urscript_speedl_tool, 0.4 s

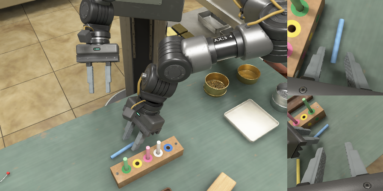R -125 534 495, 2 71 -70, -100 1 -3, 34. L -40 647 397, -36 89 -27, -60 0 80, 34. Camera 674, -1 75 66, 100 1 0

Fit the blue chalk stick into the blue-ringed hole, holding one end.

speedl(in_tool([0.000, 0.000, 0.000, 0.00, 0.00, 0.00]), a=5) # right
rq_move(176) # right
speedl(in_tool([-0.007, 0.001, 0.015, 0.00, 0.00, 0.00]), a=5) # left
rq_move(176) # left
